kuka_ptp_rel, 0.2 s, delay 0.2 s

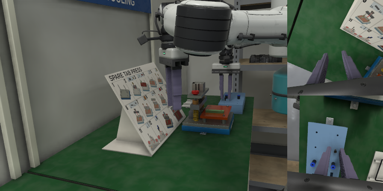R joints 87 64 -97 115 -95 82 -51, 408 -291 69, 0 0 -100, 98 21 0, 24. L joints 92 71 -80 124 97 -99 -78, 360 300 178, 0 0 -100, 75 -67 0, 39. Torso joints 335. Base. Camera -11 934 370, 59 -78 -22, -80 -60 -6

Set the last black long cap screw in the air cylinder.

R: GRIP(0.0)
